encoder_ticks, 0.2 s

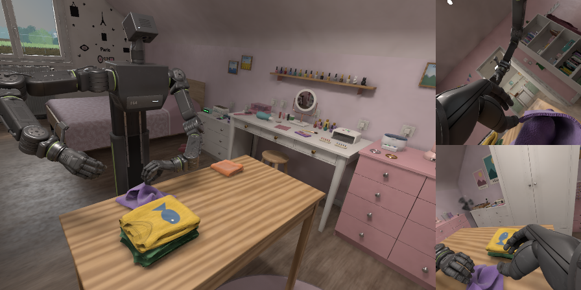R joints 85 85 -109 96 165 -33 -26, 490 -340 1002, 1 83 -56, 100 0 1, 24, tips 13 21 104, 17 57 105, 4 58 105, -11 58 102, -23 59 92. L joints 39 2 -53 58 122 -55 -101, 471 -172 888, -3 -75 -66, 15 65 -75, 19, tips 12 -24 104, 17 -55 105, 3 -55 105, -11 -55 102, -23 -57 92. Torso joints 764. Base. Camera 1243 -529 1387, -67 64 -37, 66 74 8
3018,3016,808,3136,3920,1675,1756,24,13,21,104,17,57,105,4,58,105,-11,58,102,-23,59,92,2489,2076,1441,2703,3433,1419,897,19,12,-24,104,17,-55,105,3,-55,105,-11,-55,102,-23,-57,92,764,0,0,2048

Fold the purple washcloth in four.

3018,3016,808,3136,3920,1675,1756,24,13,21,104,17,57,105,4,58,105,-11,59,102,-23,59,92,2533,2124,1385,2750,3404,1451,976,25,12,-20,104,17,-58,105,3,-58,105,-11,-58,102,-23,-60,91,764,0,0,2048
